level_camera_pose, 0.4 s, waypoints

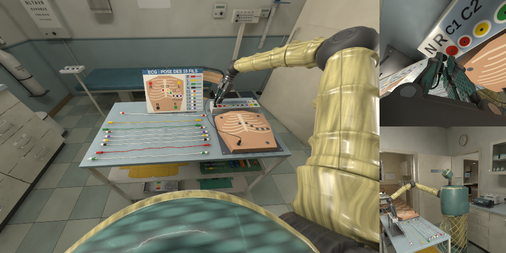R 203 535 756, -32 92 -22, 53 -2 -85, 14. Base. Head -8 47. Camera 1456, 0 73 68, 100 0 0
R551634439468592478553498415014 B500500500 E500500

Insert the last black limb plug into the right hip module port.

R551638439469592478553498415000
